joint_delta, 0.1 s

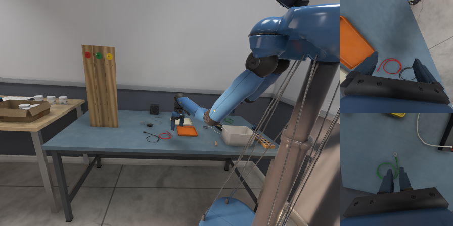R joints 53 37 58 0 -95 -36, 419 -667 909, 0 0 -100, 29 96 0, 19. L joints -16 26 76 0 -102 16, 571 77 912, 0 0 -100, 0 100 0, 94. Torso joints 749. Base. Camera -77 963 1412, 60 -73 -34, -75 -65 7

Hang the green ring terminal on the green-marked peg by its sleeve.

R500500511500489500500 L500501509500490500500 T474 B500500500
